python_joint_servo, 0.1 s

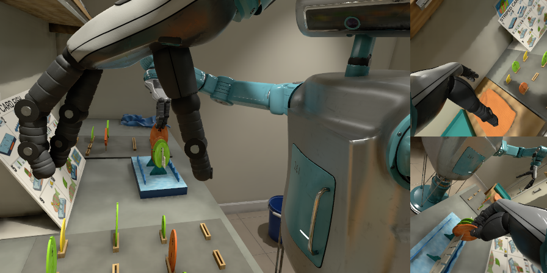R joints 92 55 -61 78 120 -104 -80, 498 -312 199, 3 4 -100, -36 93 3, 0, tips 15 38 125, 24 53 126, 7 52 126. L joints -14 113 58 124 95 -79 54, 450 288 317, 0 0 -100, -100 0 0, 96, tips 15 12 123, 21 -106 124, 4 -106 125. Torso joints 223. Base. Camera 404 482 399, -6 -96 -28, -99 4 9
right.servo_j([1.609, 0.963, -1.059, 1.363, 2.088, -1.816, -1.395])
right.gripper.move(0.000)
right.move_thumb(0.015, 0.038, 0.125)
right.move_index(0.024, 0.053, 0.126)
right.move_middle(0.007, 0.052, 0.126)
left.servo_j([-0.244, 1.978, 1.015, 2.163, 1.663, -1.376, 0.942])
left.gripper.move(0.096)
left.move_thumb(0.015, 0.012, 0.123)
left.move_index(0.021, -0.106, 0.124)
left.move_middle(0.004, -0.106, 0.125)
torso.move(0.223)
base.move(0.000, 0.000, 0.000)

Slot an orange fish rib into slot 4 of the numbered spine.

right.servo_j([1.603, 0.971, -1.055, 1.374, 2.089, -1.807, -1.399])
right.move_thumb(0.015, 0.043, 0.124)
right.move_index(0.024, 0.050, 0.125)
right.move_middle(0.006, 0.049, 0.125)
